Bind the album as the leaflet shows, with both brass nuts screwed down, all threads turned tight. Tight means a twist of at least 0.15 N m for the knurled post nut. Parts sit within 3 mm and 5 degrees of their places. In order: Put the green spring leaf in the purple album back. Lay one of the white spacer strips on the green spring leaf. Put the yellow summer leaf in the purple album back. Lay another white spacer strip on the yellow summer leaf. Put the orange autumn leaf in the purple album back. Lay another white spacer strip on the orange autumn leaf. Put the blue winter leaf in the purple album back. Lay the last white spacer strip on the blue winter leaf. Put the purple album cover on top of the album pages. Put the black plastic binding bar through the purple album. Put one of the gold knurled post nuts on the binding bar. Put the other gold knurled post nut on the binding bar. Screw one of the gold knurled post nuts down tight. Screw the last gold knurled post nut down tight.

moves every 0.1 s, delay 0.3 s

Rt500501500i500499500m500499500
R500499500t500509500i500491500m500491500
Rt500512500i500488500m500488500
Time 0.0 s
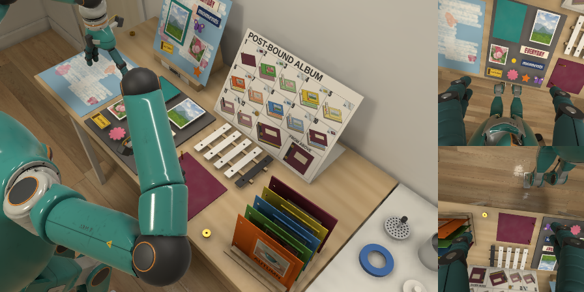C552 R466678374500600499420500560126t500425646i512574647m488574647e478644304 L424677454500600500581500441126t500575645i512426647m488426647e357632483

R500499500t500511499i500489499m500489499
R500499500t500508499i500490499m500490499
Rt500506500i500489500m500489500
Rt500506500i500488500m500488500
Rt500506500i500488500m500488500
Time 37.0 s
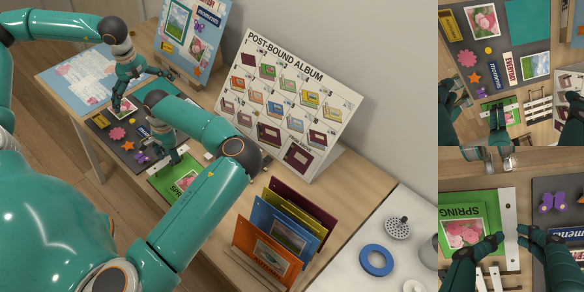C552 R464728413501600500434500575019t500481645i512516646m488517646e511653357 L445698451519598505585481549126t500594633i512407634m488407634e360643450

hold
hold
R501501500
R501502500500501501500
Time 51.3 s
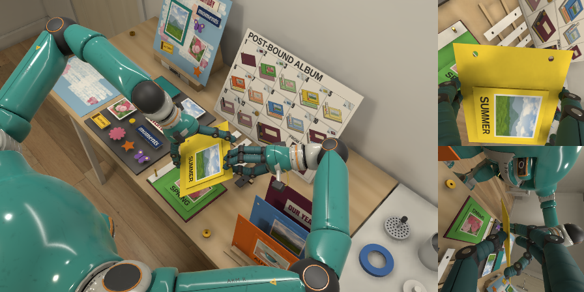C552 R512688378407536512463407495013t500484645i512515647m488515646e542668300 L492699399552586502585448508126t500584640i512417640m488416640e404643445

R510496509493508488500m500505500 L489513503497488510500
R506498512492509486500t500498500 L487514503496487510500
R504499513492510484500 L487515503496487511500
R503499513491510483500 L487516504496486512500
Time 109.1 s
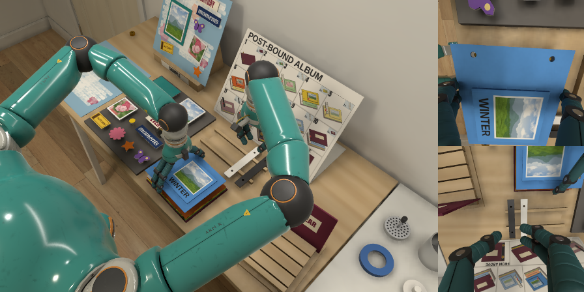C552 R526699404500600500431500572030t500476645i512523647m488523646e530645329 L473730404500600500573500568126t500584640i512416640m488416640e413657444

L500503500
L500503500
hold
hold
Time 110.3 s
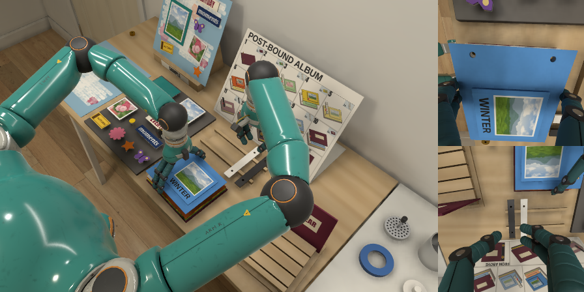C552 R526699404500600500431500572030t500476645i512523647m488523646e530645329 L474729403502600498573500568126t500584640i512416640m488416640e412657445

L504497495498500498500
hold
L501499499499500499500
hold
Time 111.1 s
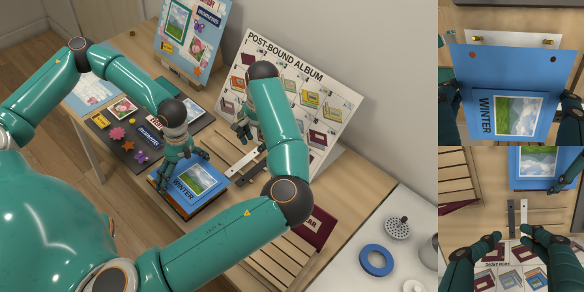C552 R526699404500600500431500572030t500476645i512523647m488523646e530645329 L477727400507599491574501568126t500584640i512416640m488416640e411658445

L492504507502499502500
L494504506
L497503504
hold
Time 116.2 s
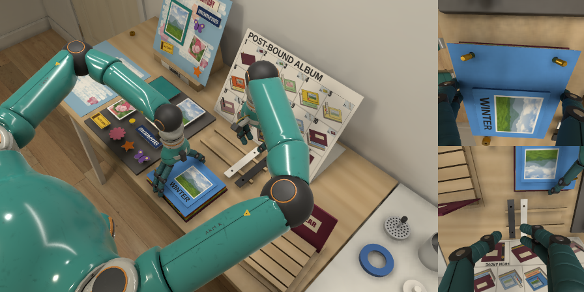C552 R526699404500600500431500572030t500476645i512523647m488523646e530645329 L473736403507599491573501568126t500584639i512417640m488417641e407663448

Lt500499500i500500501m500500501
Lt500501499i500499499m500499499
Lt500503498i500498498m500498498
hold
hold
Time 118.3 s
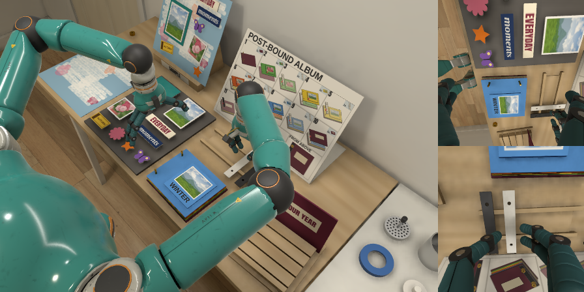C552 R521727416500600500431500572030t500476645i512523647m488523646e526659343 L455703431512599498580491560126t500594633i512407634m488407634e377647452

R500501500 L485492530505505497500
L491494520503503498500
L495497511
hold
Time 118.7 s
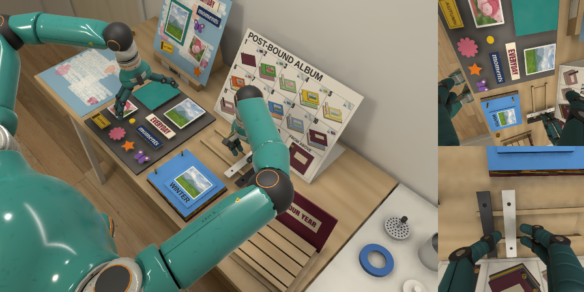C552 R521729416500600500431500572030t500476645i512523647m488523646e526659343 L447699448518598504585482550126t500594633i512407634m488407634e362646451

L500500501
hold
hold
R500504500
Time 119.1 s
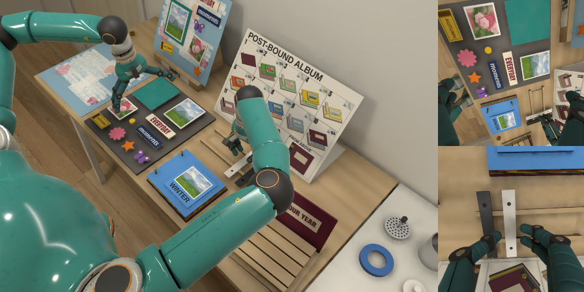C552 R521729416500600500431500572030t500476645i512523647m488523646e526659343 L446698451519598505585481549126t500594633i512407634m488407634e360646451

R500508500
R500511501500501501500
R500513501
R500512500
R500511500
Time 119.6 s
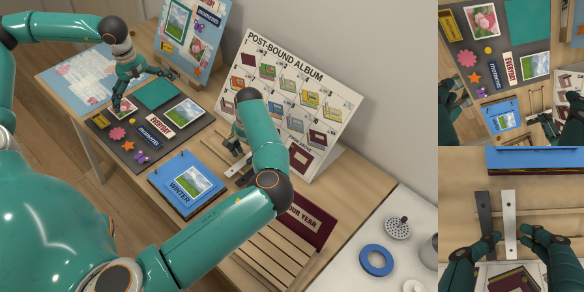C552 R521732416500600500431500573030t500476645i512523647m488523646e526661343 L446698451519598505585481549126t500594633i512407634m488407634e361646451

R500509500
R500506500
hold
Rt500504500i500496500m500496500
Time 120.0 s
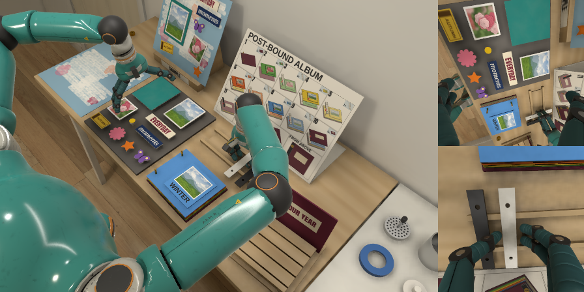C552 R521737416499600500431500573030t500476645i512523647m488523646e526664343 L446698451519598505585481549126t500594633i512407634m488407634e361646451

Rt500505500i500495500m500495500
Ri500495500
R499502500501500500500t500505500i500496500m500496500
Rt500507498i500495499m500495499
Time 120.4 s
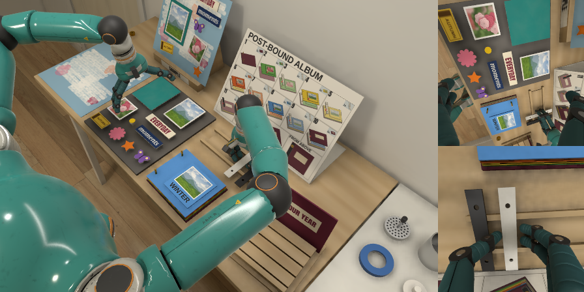C552 R521737416500600500431500573025t500478645i512520647m488520646e526664343 L446698451519598505585481549126t500594633i512407634m488407634e361646451

Rt500514494i500490496m500490496
R500501500t500519491i500486494m500486494
R500498500t500518493m500487495
R500493500t500518493i500485495m500486495
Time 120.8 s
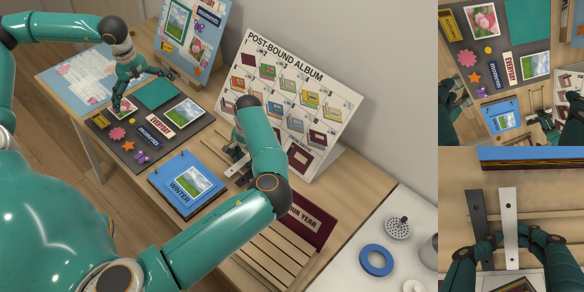C552 R521737416500600500431500573020t500481645i512517647m488517646e526664343 L446698451519598505585481549126t500594633i512407634m488407634e361646451

R500484500
R499478500
R493477499e499484499
R484479497
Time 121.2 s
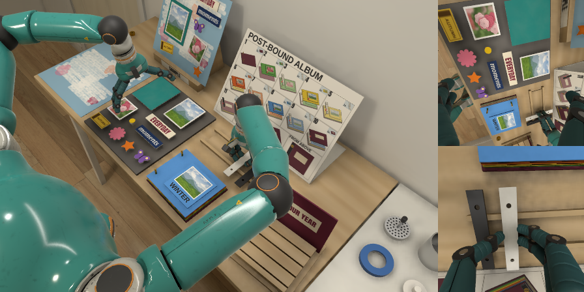C552 R521735416500600500431499573019t500482645i512517646m488517646e526664343 L446698451519598505585481549126t500594633i512407634m488407634e361646451

R473484495
R463491494499501500500
R455497493
R450500493
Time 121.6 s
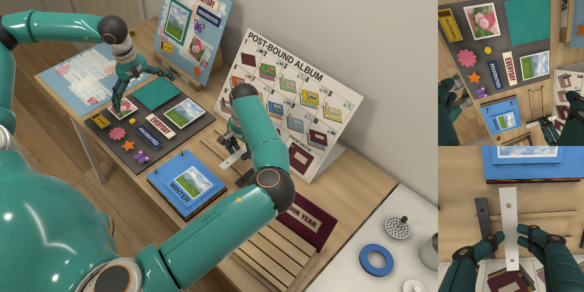C552 R514725415500600501431499573018t500482645i512517646m488517646e526656342 L446698451519598505585481549126t500594633i512407634m488407634e361646451

R449500493e491493510
R449500492500501501500e489492512
R451501492
R453501493
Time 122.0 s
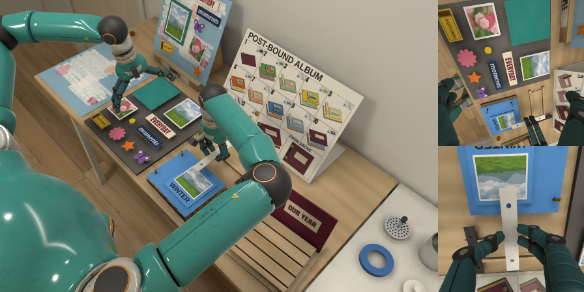C552 R493724413500600500432500573018t500482645i512517646m488517646e523654345 L446698451519598505585481549126t500594633i512407634m488407634e361646451

R461503494
R470504495499501500500
R482504497
R491504499
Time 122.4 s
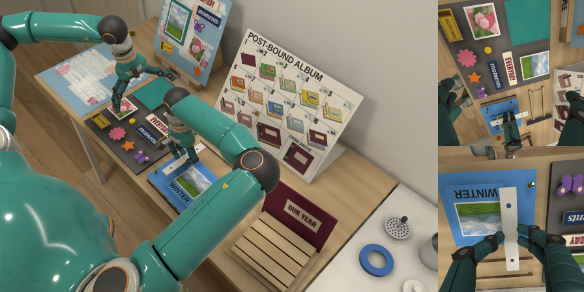C552 R473724410500600501433499574018t500482645i512517646m488517646e518653351 L446698451519598505585481549126t500594633i512407634m488407634e361646451

hold
hold
hold
R499501502
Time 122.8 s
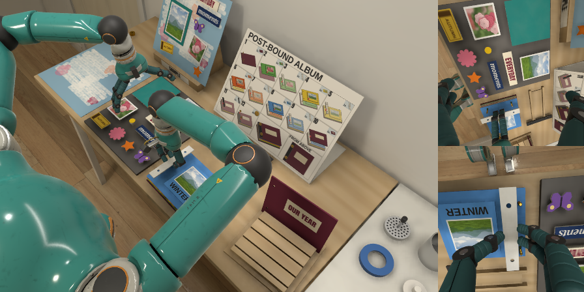C552 R468726409500600500433500575018t500482645i512517646m488517646e515653353 L446698451519598505585481549126t500594633i512407634m488407634e361647451

R496501504
R494502506
R494503508
R495504507
R497505504501500500500
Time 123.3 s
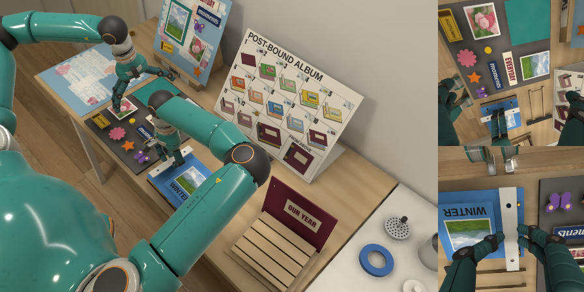C552 R467726410500600500433500575018t500482645i512517646m488517646e514654355 L446698451519598505585481549126t500594633i512407634m488407634e361647451

R499505501
R500505500
R500504500
R500503500
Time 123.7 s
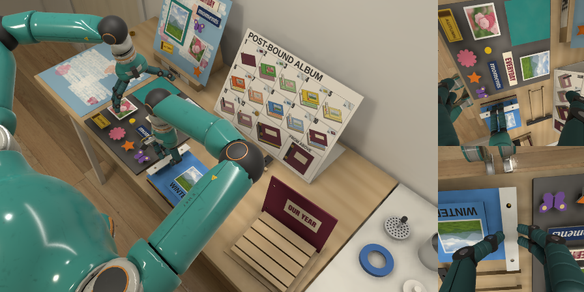C552 R465728413500600500433500575018t500482645i512517646m488517646e512656357 L446698451519598505585481549126t500594633i512407634m488407634e361647451

hold
hold
hold
R499501500500501500500
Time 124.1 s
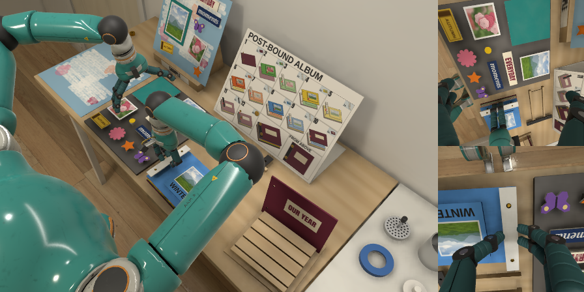C552 R465730413500600500433500575018t500482645i512517646m488517646e512656357 L446698451519598505585481549126t500594633i512407634m488407634e361647451

R499503500
R500504500
R501504500
R500503500
Re498497501
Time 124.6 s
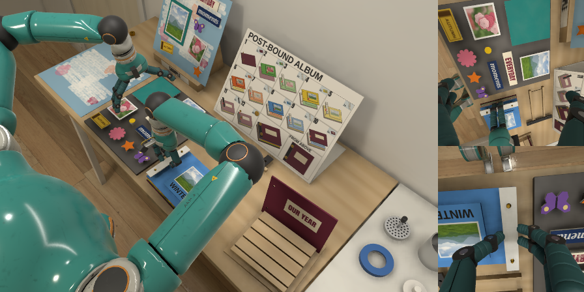C552 R465730413500600500434500575018t500482645i512517646m488517646e512657357 L446698451519598505585481549126t500594633i512407634m488407634e361647451

R500500500
hold
Rt500513495i500488495m500490496
Rt500504499i500496499m500496499
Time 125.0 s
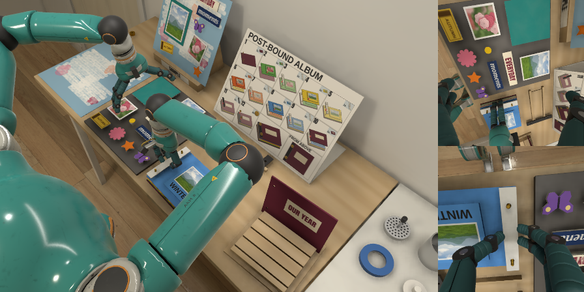C552 R465731413500600500434500575018t500482645i512517646m488517646e512656357 L446698451519598505585481549126t500594633i512407634m488407634e361646451

Rt500499500i500501500m500501500
Rt500498500i500502500m500502500
Rt500497500i500503500m500503500
hold
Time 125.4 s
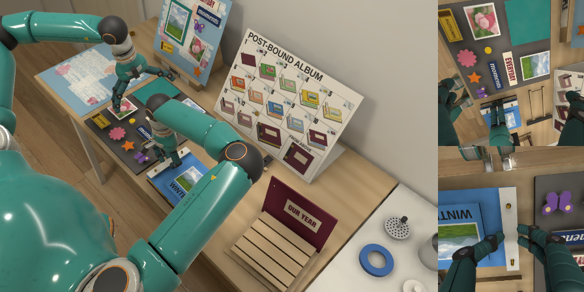C552 R465731413500600500434500575020t500481645i512517647m488518646e512656357 L446698451519598505585481549126t500594633i512407634m488407634e361646451

hold
Rt500498500m500501500
R500499500
R500495500t500498500
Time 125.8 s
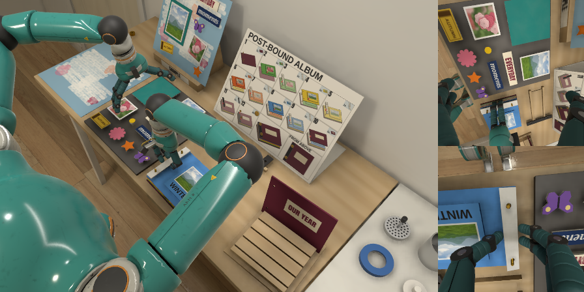C552 R465731413500600500434500575025t500478645i512520647m488521646e512656357 L446698451519598505585481549126t500594633i512407634m488407634e361646451

R501489499t500499500i500502500m500501500
R507481496500497501500
R514473492500493501500m500501500
R526468485501487501500
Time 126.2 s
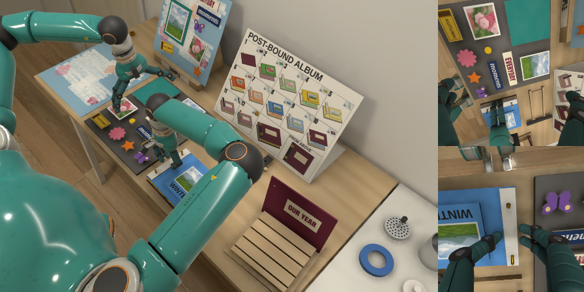C552 R465730413500600500434500575028t500476645i512521647m488521646e512655356 L446698451519598505585481549126t500594633i512407634m488407634e361646451

R535465479502483501500t500500501
R543465475502480502500m500501500e530485458
R548465473502477502500t500503500i500495499m500496500e528486453
R549465471502476502500t500505500i500494500e525490451
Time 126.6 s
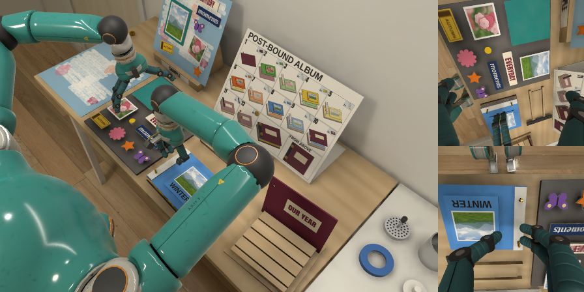C552 R473718408498600502424498565029t500476645i512523647m488522646e521649346 L446698451519598505585481549126t500594633i512407634m488407634e361646451

R548466472502476502500t500505500m500496500e521494452
R549467472502476501500t500505500i500496500m500495500e516494454
R549467472502476501500t500503499m500498499
R549474472502476502500t500508497i500493498m500493498
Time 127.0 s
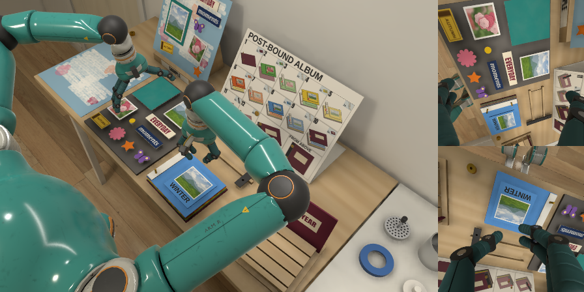C552 R494702395494600504407493535022t500479645i512518647m488519646e533645324 L446698451519598505585481549126t500594633i512407634m488407634e361647451

R550480472502476502500t500502499i500498499m500499499
R550488472502476501500t500508498i500494498m500495499e505503469
R550494472502475501500t500497502i500502501m500501502e503502469
R550498473503475501500t500502500i500498500m500498500
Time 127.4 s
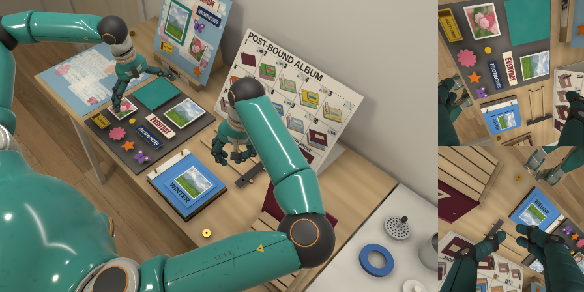C552 R516689383489599505401489500011t500486644i512513646m488514645e537645306 L446698451519598505585481549126t500594633i512407634m488407634e360646451

R550500472503476501500t500495502i500503501m500502501
R548502473502477501500t500497501
R545503476502478501500i500503501
R539506479502480501500
